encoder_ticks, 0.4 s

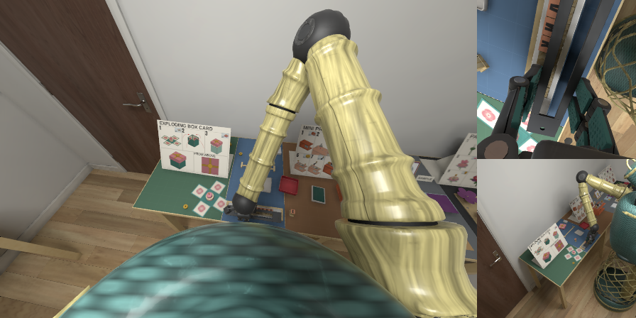R joints 113 -3 31 139 -133 -46 -109, 403 -23 68, 20 -3 -98, -97 13 -21, 48. Torso joints 778. Base. Camera 126 1 820, 62 1 -78, 2 -100 0
3336,2013,2402,3628,531,1525,807,48,778,0,0,2048

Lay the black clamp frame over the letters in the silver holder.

3336,2014,2399,3627,530,1527,806,41,778,0,0,2048
